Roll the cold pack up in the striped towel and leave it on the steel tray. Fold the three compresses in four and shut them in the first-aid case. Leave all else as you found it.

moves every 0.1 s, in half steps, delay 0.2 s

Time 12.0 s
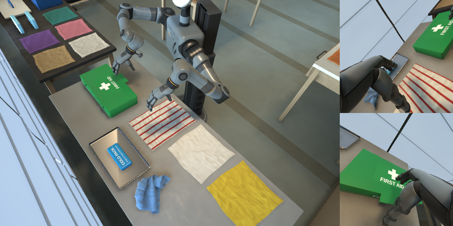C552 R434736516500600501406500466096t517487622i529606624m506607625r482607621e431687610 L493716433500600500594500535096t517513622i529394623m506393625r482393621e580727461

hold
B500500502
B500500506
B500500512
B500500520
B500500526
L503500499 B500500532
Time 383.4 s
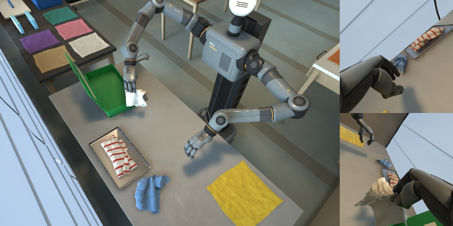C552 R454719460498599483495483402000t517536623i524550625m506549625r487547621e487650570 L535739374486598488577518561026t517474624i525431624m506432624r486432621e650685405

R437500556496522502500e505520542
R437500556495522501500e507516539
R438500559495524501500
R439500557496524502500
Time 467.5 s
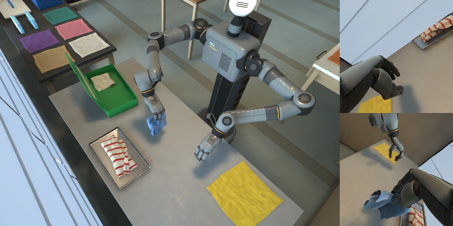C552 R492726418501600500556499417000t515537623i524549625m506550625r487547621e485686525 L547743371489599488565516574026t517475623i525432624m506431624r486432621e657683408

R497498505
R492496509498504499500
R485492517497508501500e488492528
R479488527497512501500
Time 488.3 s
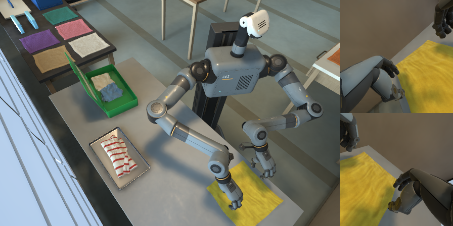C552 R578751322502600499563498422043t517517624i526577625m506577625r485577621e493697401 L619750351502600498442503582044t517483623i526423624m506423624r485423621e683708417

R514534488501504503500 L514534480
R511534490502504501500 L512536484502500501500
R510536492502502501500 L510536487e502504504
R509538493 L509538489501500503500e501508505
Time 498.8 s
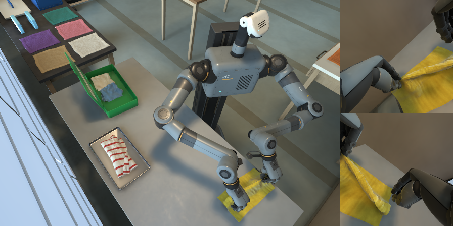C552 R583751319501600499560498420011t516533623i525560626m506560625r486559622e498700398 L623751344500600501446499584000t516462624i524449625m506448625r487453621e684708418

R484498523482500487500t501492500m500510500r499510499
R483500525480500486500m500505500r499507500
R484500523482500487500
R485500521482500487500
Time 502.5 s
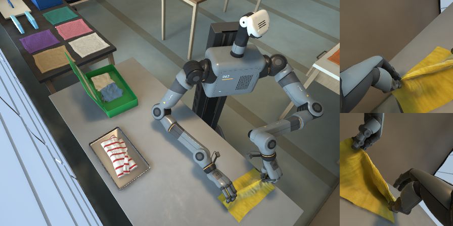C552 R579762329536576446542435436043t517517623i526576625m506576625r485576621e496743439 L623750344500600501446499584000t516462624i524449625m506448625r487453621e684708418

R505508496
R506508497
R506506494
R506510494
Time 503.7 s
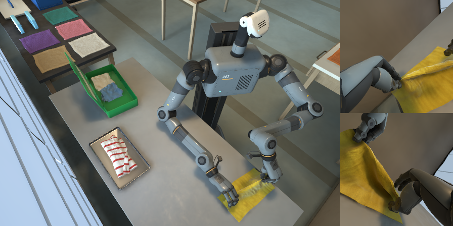C552 R582766326535575444540434437042t517517623i526576625m506576625r485576621e503747439 L623751344500600501446499584000t516462624i524449625m506448625r487453621e684708418

Rt500501500i500498499m500498499r500498500
Rt500505500i499494499m500494499r500495500
Ri500495500r500495500
Ri500496500m500495500r500495500
Rt500504500i500496500m500496500r500495500
Ri500496500m500496500r500494500
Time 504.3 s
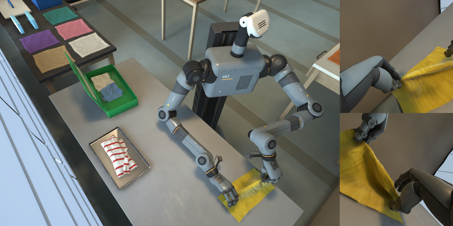C552 R582767326535575444540434437033t517522623i526571624m506571624r485571621e503747439 L623751344500600501446499584000t516462624i524449625m506448625r487453621e684708418

Rt500504500i500496500m500496500r500494500
Rt500504500i500496500m500496500r501494500
Rt500504500i500496500m500496500r501494500
Rt500504500i500496500m500496500r501494500
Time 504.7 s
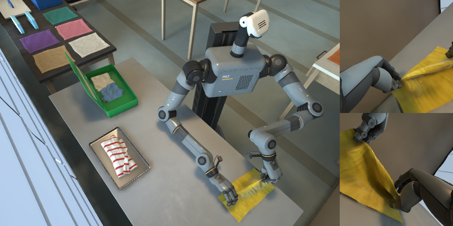C552 R582767326535575444540434437024t517526624i525566624m506566624r486564621e503747439 L623751344500600501446499584000t516462624i524449625m506448625r487453621e684708418

Rt500504500i500496500m500496500r501494500
Rt500504500i500496500m500496500r501494500
Rt500505500i500496500m500496500r501494500
Rt499505500i500496500m500496500r501494499
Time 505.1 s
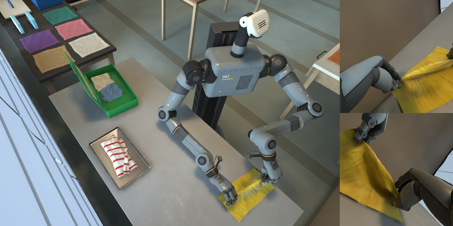C552 R582767326535575444540434437015t517530624i525562624m506561624r487557621e503747439 L623751344500600501446499584000t516462624i524449625m506448625r487453621e684708418

Rt499505500i500495500m500496500r501494499
Rt500505500i500495500m500495500r500495500
Rt500505500i500495500m500495500
Rt500506500i499494500m500495500
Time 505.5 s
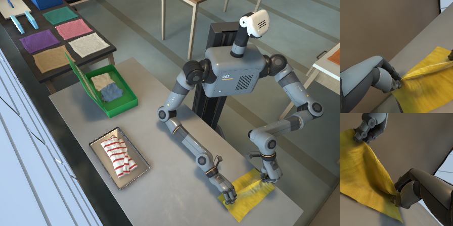C552 R582767326535575444540434437006t517535624i524557625m506557625r487550621e503747439 L623751344500600501446499584000t516462624i524449625m506448625r487453621e684708418

Rt500506500i499494500m500495500
Rt500506500i499494499m500495500
Rt500508499m500494499
Rt502516495i499491497m500495498
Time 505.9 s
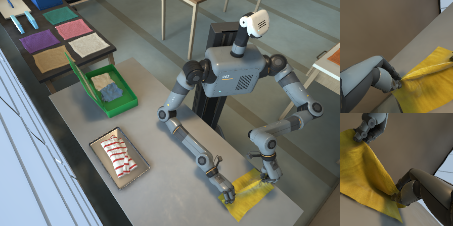C552 R582767326535575444540434437000t516538625i524552625m506552626r487548621e503747439 L623751344500600501446499584000t516462624i524449625m506448625r487453621e684708418

Rt504531487i499482492m500491495
Rt507543477i498475487m500487492
Rt508543477i498474487m500486492
Rt508542477
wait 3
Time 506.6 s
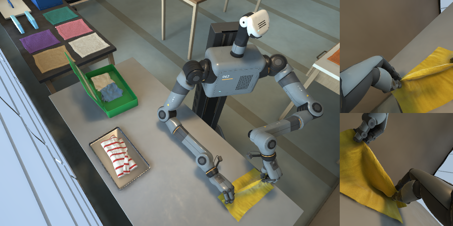C552 R582767326535575444540434437000t515540625i524550625m506552626r487548621e503747439 L623751344500600501446499584000t516462624i524449625m506448625r487453621e684708418

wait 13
R500496500502500501500
R501492498505500503500
R503486495509498505500e467464462 L500498500
R504482493512498507500e459450448 L499496502
R504478493516500509500 L497496501
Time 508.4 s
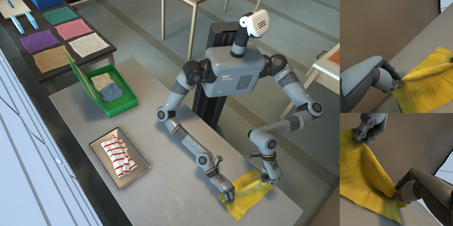C552 R582765325534579448543438434000t515540625i524550625m506552626r487548621e499744435 L623750344500600501446499584000t516462624i524449625m506448625r487453621e684708418

R505476491518500513500 L497496501
R505474491520498514500 L499494502
R505472491519498511500 L499492502497502501500
R502470492519498511500 L499490502
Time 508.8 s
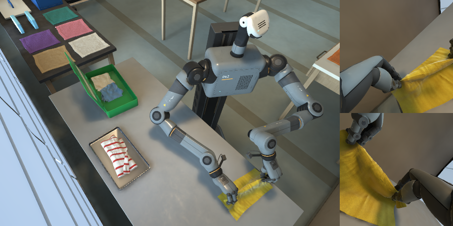C552 R583761324527587458547450428000t515540625i524550625m506552626r487548621e492730422 L623749344500600501446499584000t516462624i524449625m506448625r487453621e684707417

R502470492518498513500 L499488502
R502468492518498513500 L499486502
R504466493520500514500 L497486501498502499500
R504464493520500514500 L497482501497502498500
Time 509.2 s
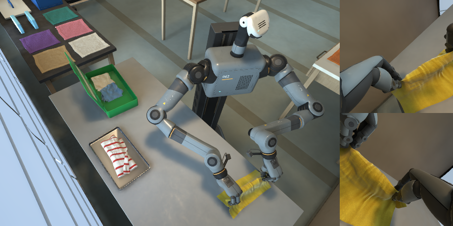C552 R583755322520594471552465422000t515541624i524550625m506552626r487548621e490716411 L623747344500600500446500584000t516462624i524449625m506448625r487453621e684707417

R502464492518498513500 L499480502497502498500
R502462492519498511500 L498478503497502498500
R501462494519500511500 L498478503497502498500
R501466494516500512500 L499480502497502498500
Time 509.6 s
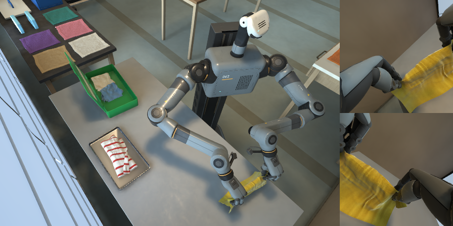C552 R583747321511598484556481419000t515541624i524550625m506552626r487548621e492705404 L622743344501600497448503585000t516462624i524449625m506448625r487453621e685706417

R501470494513498510500e515464479 L499484502498502499500
R502478497510498506500 L499488502
R499486497507500504500 L499492502501502498500
R500494500
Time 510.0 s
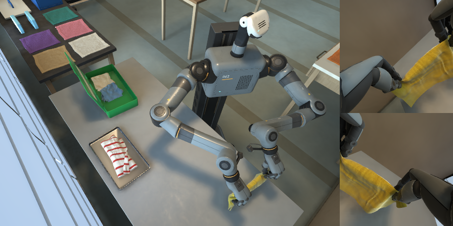C552 R583741320504600495557494418000t515541624i524550625m506552626r487548621e496697399 L622739345502600496449505586000t516462624i524449625m506448625r487453621e685704417

hold
hold
hold
hold
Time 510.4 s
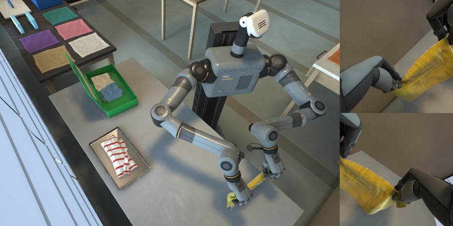C552 R583740320503600496557495418000t515541624i524550625m506552626r487548621e496697398 L622739345503600496449505586000t516462624i524449625m506448625r487453621e685704417

R502498501500502500500 L503498499
R506498501500504500500 L506496497497504501500
R512494503498506499500 L514494492497508501500
R517492503498508499500 L522492490498510499500
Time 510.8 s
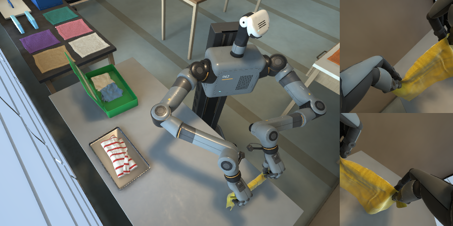C552 R584740320503600496556495417000t515541624i524550625m506552626r487548621e497697398 L622739344503600495450505587000t516462624i524449625m506448625r487453621e686704417

R520490505498512499500 L528490488498510499500e523482511
R522490506497514501500 L529490487496512500500
R523488504496512500500 L532488484496514500500
R525486505497512498500 L532488484497516501500
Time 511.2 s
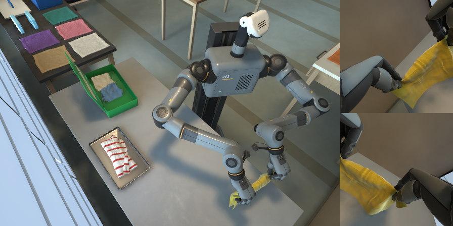C552 R589738321503600494548493413000t515541624i524550625m506552626r487548621e499698397 L629736341503600493459508591000t516462624i524449625m506448625r487453621e691701420

R525488505497514498500 L531488486498514499500
R525488505497514498500 L531488486497514498500
R523490504498514499500 L530488485496514500500
R523490504498514499500 L530488485496514500500
